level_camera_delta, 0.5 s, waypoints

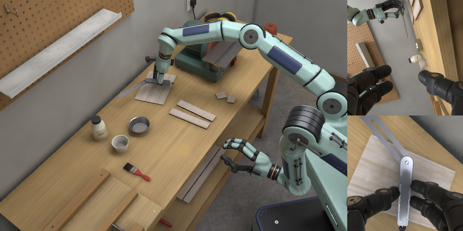R -127 1168 1279, -25 96 12, -1 -13 99, 15, tips 0 -20 176, 15 18 177, -15 18 177. L 164 1131 804, -87 -4 49, -15 97 -20, 45, tips 0 34 176, 15 -33 178, -15 -33 178. Camera 1227, -3 75 66, 100 4 0

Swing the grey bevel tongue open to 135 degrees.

R499526499501500490485t500522491i500480491m500480492 L500500500500500500501t500500500i500500500m500499500
